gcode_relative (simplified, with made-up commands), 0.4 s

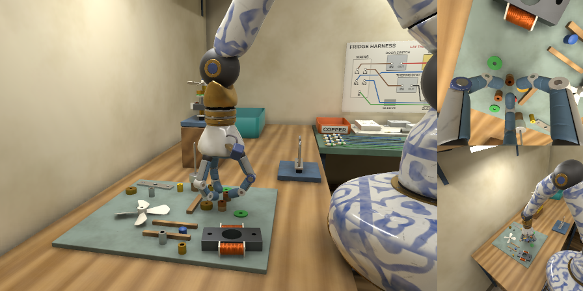R 436 6 39, 0 0 -100, 99 17 0, 24, tips 0 -20 133, 17 10 133, -17 10 133. Base. Camera 211 558 290, 37 -90 -24, -92 -38 -1

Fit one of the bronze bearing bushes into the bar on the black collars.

G91 G1 X0.8 Y0.0 Z-1.8 A0.0 B0.0 C0.0 S23.8
